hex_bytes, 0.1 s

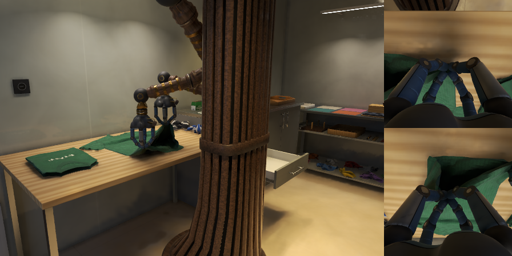R -168 352 1680, 0 100 0, -100 0 -2, 4, tips 0 -12 172, 10 -3 172, 0 12 172, -13 1 172. L -273 436 1466, 0 100 0, 2 0 -100, 7, tips 0 13 173, 12 1 172, 0 -14 173, -13 0 172. Base. Camera 1319, 0 22 98, 100 0 0

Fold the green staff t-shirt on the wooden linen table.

83582484F800800800FFF8008008008008008008008008008008008007FF80381F800800800FFF800800800800800800800800800800800800800800800
